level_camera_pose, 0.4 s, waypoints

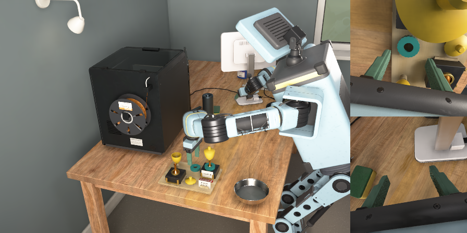R 355 972 2079, -21 66 72, 96 0 28, 76. L 23 1009 1482, -1 100 1, -49 0 -87, 66. Base. Camera 1082, -3 46 89, 100 7 0
R589743770479566572596500528076 L506752620499600501451500413066 B500500500

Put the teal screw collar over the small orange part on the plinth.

L508764620499600501451500413066
